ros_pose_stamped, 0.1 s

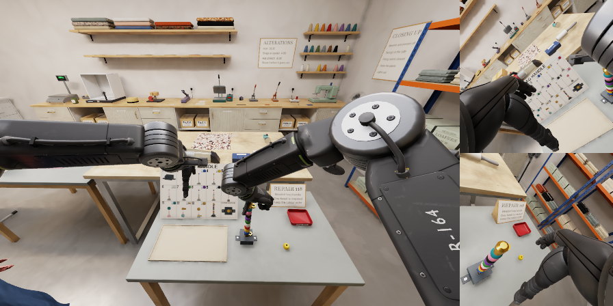R 515 -105 286, 0 0 -100, 38 -93 0, 81, tips 13 -11 103, 20 89 104, 5 90 105, -8 34 56, -18 33 50. L 502 114 424, 0 0 -100, -100 0 0, 81, tips 13 10 103, 18 -89 104, 3 -90 105, -11 -90 102, -24 -88 86. Base. Camera 145 -1 735, 86 -2 -51, -2 -100 0
right_pose: {position: {x: 0.5147, y: -0.1048, z: 0.2864}, orientation: {x: -0.982, y: -0.191, z: 0.001, w: 0.001}}
right_gripper: {position: 0.0806}
right_thumb: {thumb_x: 0.0126, thumb_y: -0.0106, thumb_z: 0.1032}
right_index: {index_x: 0.0199, index_y: 0.0889, index_z: 0.1043}
right_middle: {middle_x: 0.0053, middle_y: 0.0896, middle_z: 0.1053}
right_ring: {ring_x: -0.0083, ring_y: 0.0337, ring_z: 0.0556}
right_little: {little_x: -0.0183, little_y: 0.0328, little_z: 0.0502}
left_pose: {position: {x: 0.5020, y: 0.1138, z: 0.4240}, orientation: {x: 0.707, y: -0.707, z: -0.001, w: 0.001}}
left_gripper: {position: 0.0806}
left_thumb: {thumb_x: 0.0127, thumb_y: 0.0104, thumb_z: 0.1033}
left_index: {index_x: 0.0177, index_y: -0.0891, index_z: 0.1042}
left_middle: {middle_x: 0.0034, middle_y: -0.0896, middle_z: 0.1052}
left_ring: {ring_x: -0.0105, ring_y: -0.0901, ring_z: 0.1021}
left_little: {little_x: -0.0236, little_y: -0.0879, little_z: 0.0857}
base: {forward: 0.0000, left: 0.0000, turn_left: 0.000}

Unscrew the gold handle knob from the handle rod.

right_pose: {position: {x: 0.5153, y: -0.1042, z: 0.2862}, orientation: {x: -0.982, y: -0.191, z: 0.001, w: 0.001}}
right_thumb: {thumb_x: 0.0125, thumb_y: -0.0103, thumb_z: 0.1033}
right_middle: {middle_x: 0.0048, middle_y: 0.0896, middle_z: 0.1053}
right_ring: {ring_x: -0.0085, ring_y: 0.0337, ring_z: 0.0553}
right_little: {little_x: -0.0181, little_y: 0.0325, little_z: 0.0505}
left_pose: {position: {x: 0.5028, y: 0.1145, z: 0.4237}, orientation: {x: 0.708, y: -0.706, z: -0.001, w: 0.001}}
base: {forward: 0.0351, left: 0.0124, turn_left: -0.009}
